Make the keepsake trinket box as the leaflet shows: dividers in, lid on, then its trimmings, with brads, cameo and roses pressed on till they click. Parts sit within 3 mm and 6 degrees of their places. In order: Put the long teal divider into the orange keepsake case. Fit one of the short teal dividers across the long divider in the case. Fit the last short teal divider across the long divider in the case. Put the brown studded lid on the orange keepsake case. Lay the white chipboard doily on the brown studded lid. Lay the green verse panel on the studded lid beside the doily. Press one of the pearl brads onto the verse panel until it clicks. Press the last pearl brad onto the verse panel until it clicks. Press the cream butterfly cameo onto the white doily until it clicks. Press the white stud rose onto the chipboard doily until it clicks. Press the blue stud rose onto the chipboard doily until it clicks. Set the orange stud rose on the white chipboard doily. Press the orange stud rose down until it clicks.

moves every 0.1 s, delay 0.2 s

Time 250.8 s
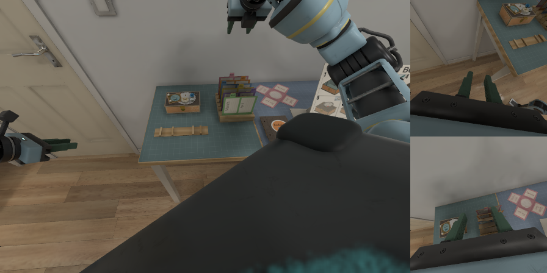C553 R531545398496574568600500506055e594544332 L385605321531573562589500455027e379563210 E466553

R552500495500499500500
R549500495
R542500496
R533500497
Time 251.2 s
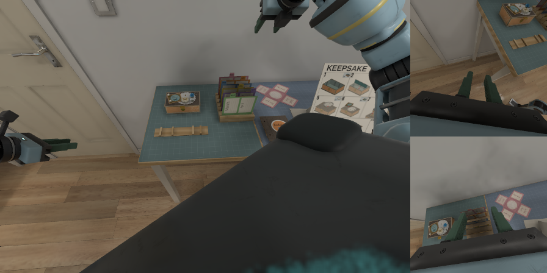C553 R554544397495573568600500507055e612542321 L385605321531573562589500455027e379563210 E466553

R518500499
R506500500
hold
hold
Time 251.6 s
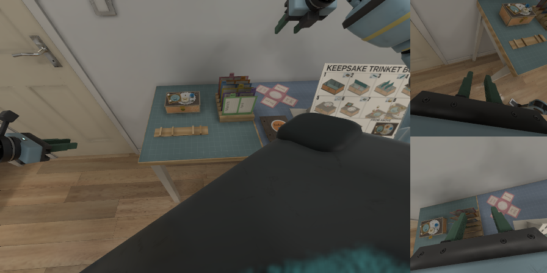C553 R568544395495573568600501507055e622539311 L385605321531573562589500455027e378563210 E466553

hold
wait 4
Re499503501
hold
Re500501500
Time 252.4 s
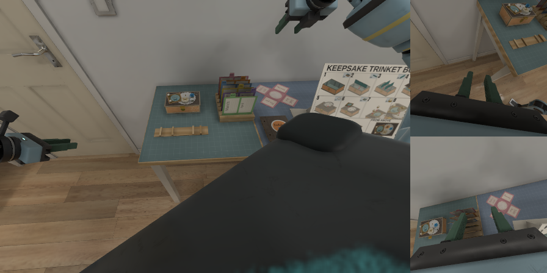C553 R568544395495573568600500507055e622539311 L385604321531573562589500455027e379563210 E466553

R500499500e500499500
Re500500500
Re500501500
Re500500500
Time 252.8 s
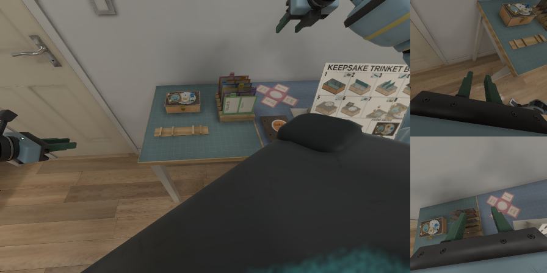C553 R569544395495573568600500507055e622539311 L385604321531573562589500455027e378563210 E466553

Re500500500
Re480542518 Le501500500
Re474552523
Re471561522
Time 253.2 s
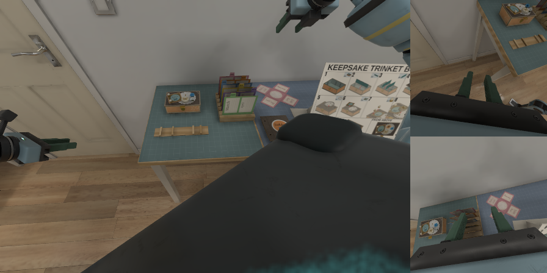C553 R568543395495573568600500507055e622539311 L385604321531573562589500455027e378563210 E466553

hold
R516513499
hold
hold
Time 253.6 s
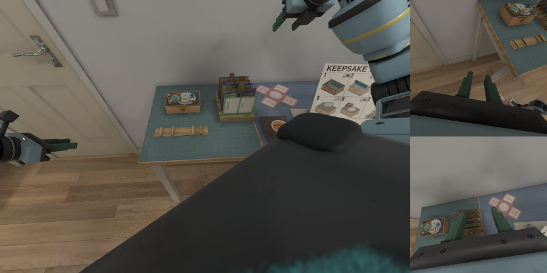C553 R567543396494573568600500509055e614551318 L385605321531573562590500455027e379564210 E466553

hold
hold
B499499500
B498497500
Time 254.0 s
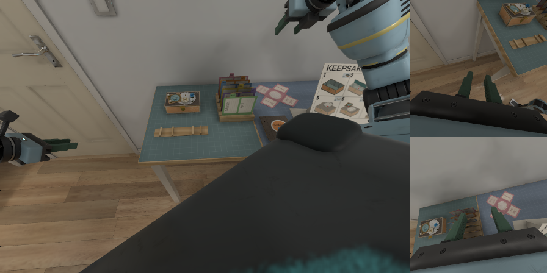C553 R568545395495573568600500507055e613556319 L385605321531573562589500455027e379564210 E466553

B497494500
B495491500
B494488500
B492486500
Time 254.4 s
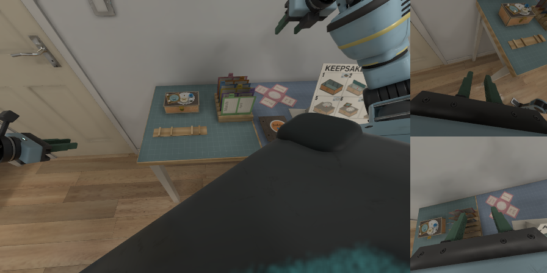C553 R568544395495573568600500507055e613556319 L385605321531573562589500455027e378564210 E466553

B491484499
B490481499
B488479500
B487477500
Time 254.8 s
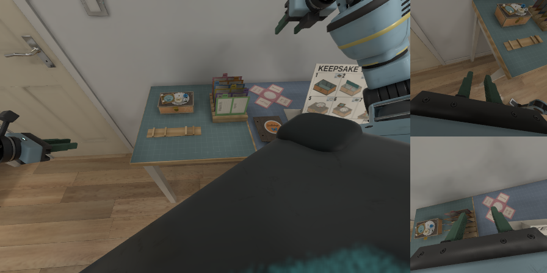C553 R568544395495573568600500507055e612556319 L385605321531573562589500455027e378564210 E466553

B486475499
B485473499
B483471500
B482469500
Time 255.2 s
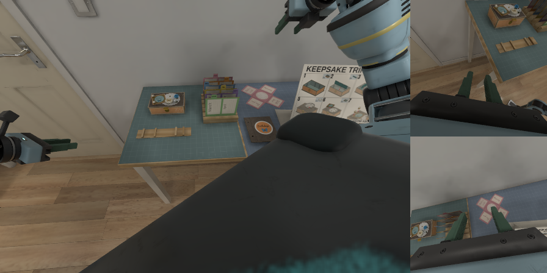C553 R568544395495573568600500507055e611556318 L385605321531573562589500455027e377564210 E466553

B482468499
B481466499
B480465499
B480464499
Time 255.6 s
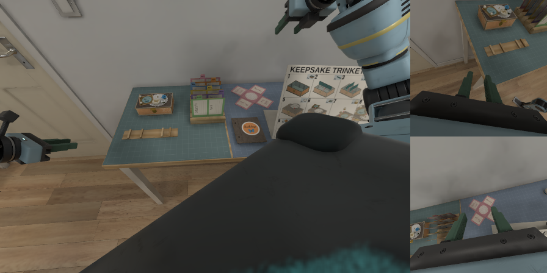C553 R568544395495573568600500507055e611556318 L385605321531573562589500455027e377564210 E466553

B479462499
B479461499
B478461499
B478461499
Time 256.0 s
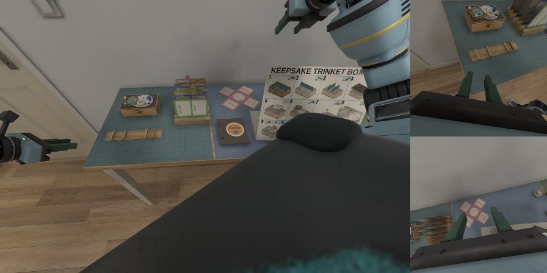C553 R568544395495573568600500507055e611556318 L385605321531573562589500455027e376564210 E466553

B478461500
B478460500
B477460499
B477460499
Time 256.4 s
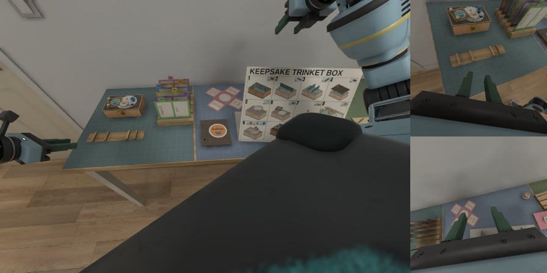C553 R568544395495573568600500507055e611556318 L385605321531573562589500455027e376564210 E466553

B478461499
B478461499
B479462499
B479463499
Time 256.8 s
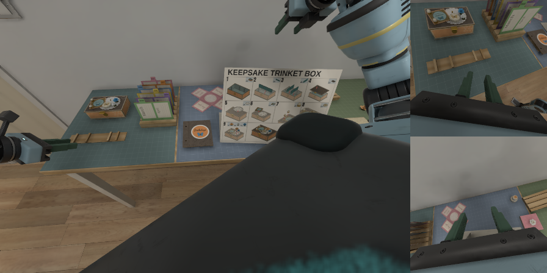C553 R568544395495573568600500507055e610556318 L385605321531573562590500455027e376564210 E466553

B480464499
B480465500
B481466500
B482467499
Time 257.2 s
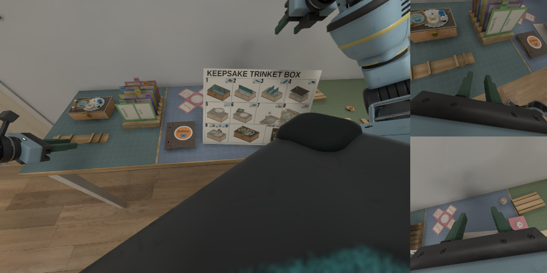C553 R568544395495573568600500507055e611556318 L385605321531573562589500455027e376564210 E466553

B483469499
B484471499
B485473500
B486476500
